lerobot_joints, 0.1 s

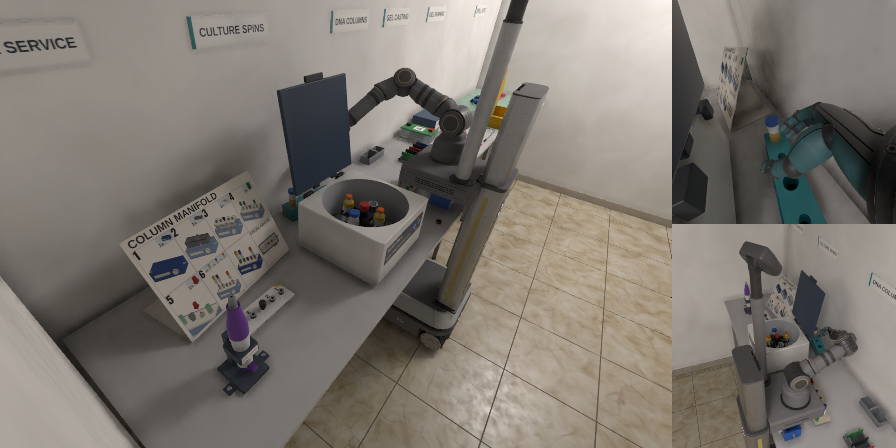R joints 4 63 50 89 35 21 -41, 414 422 928, -54 55 -63, 73 69 -2, 46, tips 13 10 104, 18 69 106, 3 69 105. Torso joints 579. Base. Camera -283 1313 1517, 44 -66 -60, -81 -59 5
{"j1.pos": 4.1, "j2.pos": 63.1, "j3.pos": 50.3, "j4.pos": 89.3, "j5.pos": 35.5, "j6.pos": 21.2, "j7.pos": -40.5, "grip.pos": 58, "thumb_x.pos": 13.1, "thumb_y.pos": 9.8, "thumb_z.pos": 104.4, "index_x.pos": 17.9, "index_y.pos": 69.0, "index_z.pos": 105.7, "middle_x.pos": 3.0, "middle_y.pos": 68.8, "middle_z.pos": 105.2, "t1.pos": 579.1, "forward.pos": 0.0, "left.pos": 0.0, "turn_left.pos": 0.0}

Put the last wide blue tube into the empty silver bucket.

{"j1.pos": -6.8, "j2.pos": 67.6, "j3.pos": 47.0, "j4.pos": 77.6, "j5.pos": 36.3, "j6.pos": 17.5, "j7.pos": -35.8, "grip.pos": 58, "thumb_x.pos": 13.3, "thumb_y.pos": 9.1, "thumb_z.pos": 104.4, "index_x.pos": 17.9, "index_y.pos": 69.2, "index_z.pos": 105.7, "middle_x.pos": 3.0, "middle_y.pos": 68.8, "middle_z.pos": 105.2, "t1.pos": 579.1, "forward.pos": -0.1, "left.pos": 0.0, "turn_left.pos": 0.0}
